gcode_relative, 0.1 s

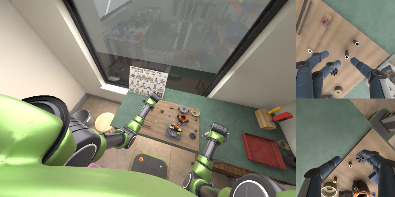R 454 -388 109, -3 2 -100, -71 71 3, 58, tips 0 -21 145, 12 48 147, -12 61 146. L 589 137 98, -3 -2 -100, 87 50 -3, 37, tips 0 21 146, 12 -49 147, -12 -18 147. Base. Camera 102 20 947, 54 17 -82, 29 -96 0

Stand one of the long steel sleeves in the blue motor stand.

T1 G91 G1 X0.0 Y0.0 Z0.0 A0.0 B0.0 C0.0 S57.7
T2 G91 G1 X-0.1 Y0.1 Z-5.8 A-0.1 B0.3 C0.0 S37.3
